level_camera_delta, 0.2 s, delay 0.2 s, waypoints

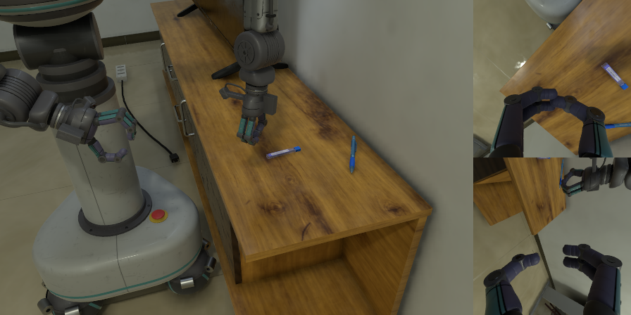R -175 310 486, 86 52 4, 51 -86 6, 23, tips 0 -19 84, 8 16 84, -8 16 84. L 7 385 592, -10 99 -5, 54 10 84, 0, tips 0 4 83, 8 0 84, -8 -1 84. Camera 493, -3 58 82, 100 6 0

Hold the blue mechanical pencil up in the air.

R500501500500500500499t500501500i500500500m500500500 L531498508502469500519t500513501i500485501m500485501
